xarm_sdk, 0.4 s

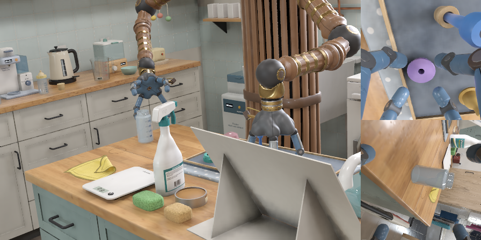R 478 -148 108, 41 81 -42, 77 -5 64, 169, tips 0 -95 179, 95 0 179, 0 94 179, -95 0 179. L 551 687 56, 0 0 -100, -68 -74 0, 61, tips 0 40 179, 40 0 179, 0 -41 179, -40 0 179. Camera 1559 1820 632, -51 -82 -26, -83 54 -9
right.set_servo_cartesian([477.9, -147.7, 108.0, 123.6, -39.9, 130.1])
right.set_gripper_position(737)
right.move_thumb(0.0, -94.6, 178.8)
right.move_index(94.6, 0.0, 179.1)
right.move_middle(0.0, 94.5, 179.1)
right.move_ring(-94.5, 0.0, 179.1)
left.set_servo_cartesian([550.5, 686.7, 56.0, -179.8, 0.0, -42.7])
left.set_gripper_position(266)
left.move_thumb(0.0, 40.2, 178.8)
left.move_index(40.4, 0.0, 178.9)
left.move_middle(0.0, -40.5, 178.7)
left.move_ring(-40.4, 0.0, 178.9)

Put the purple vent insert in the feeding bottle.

right.set_servo_cartesian([478.1, -147.7, 107.9, 123.6, -39.9, 130.1])
right.set_gripper_position(738)
right.move_thumb(0.0, -94.4, 179.3)
right.move_index(94.3, 0.0, 178.5)
right.move_middle(0.0, 95.2, 178.5)
right.move_ring(-95.2, 0.0, 178.5)
left.set_servo_cartesian([548.8, 684.3, 41.7, -180.0, 0.1, -36.4])
left.set_gripper_position(228)
left.move_thumb(0.0, 35.9, 177.6)
left.move_index(34.1, 0.0, 177.5)
left.move_middle(0.0, -35.4, 177.4)
left.move_ring(-34.1, 0.0, 177.5)
